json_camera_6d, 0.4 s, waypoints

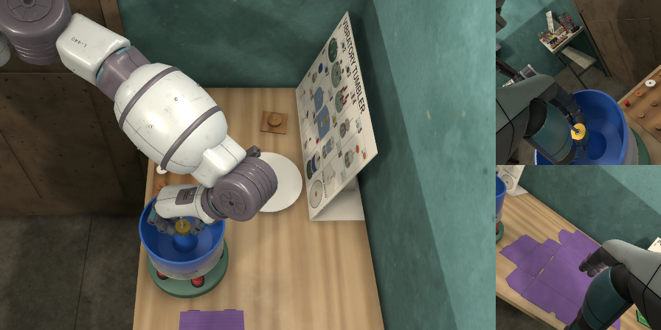R -232 411 788, -4 56 83, 100 -4 7, 119, tips 21 -14 152, 30 130 154, 6 130 154. L -130 122 1021, -7 55 83, 98 18 -3, 23, tips 21 -35 153, 34 -79 154, 9 -79 154. Base. Camera 1098, 3 -55 -83
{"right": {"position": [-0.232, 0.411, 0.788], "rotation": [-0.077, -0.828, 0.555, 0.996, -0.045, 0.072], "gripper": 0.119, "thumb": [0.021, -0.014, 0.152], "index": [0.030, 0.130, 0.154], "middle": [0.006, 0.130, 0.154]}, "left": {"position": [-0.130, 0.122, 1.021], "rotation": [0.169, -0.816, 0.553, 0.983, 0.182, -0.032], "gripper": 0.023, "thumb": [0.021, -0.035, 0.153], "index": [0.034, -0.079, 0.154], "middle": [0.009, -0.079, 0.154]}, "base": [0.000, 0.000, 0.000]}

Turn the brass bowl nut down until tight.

{"right": {"position": [-0.233, 0.411, 0.788], "rotation": [-0.077, -0.828, 0.555, 0.996, -0.045, 0.072], "gripper": 0.119, "thumb": [0.021, -0.014, 0.152], "index": [0.030, 0.130, 0.154], "middle": [0.006, 0.130, 0.155]}, "left": {"position": [-0.130, 0.121, 1.020], "rotation": [0.170, -0.815, 0.553, 0.983, 0.183, -0.032], "gripper": 0.031, "thumb": [0.021, -0.030, 0.153], "index": [0.034, -0.084, 0.154], "middle": [0.009, -0.084, 0.154]}, "base": [0.000, 0.000, 0.000]}
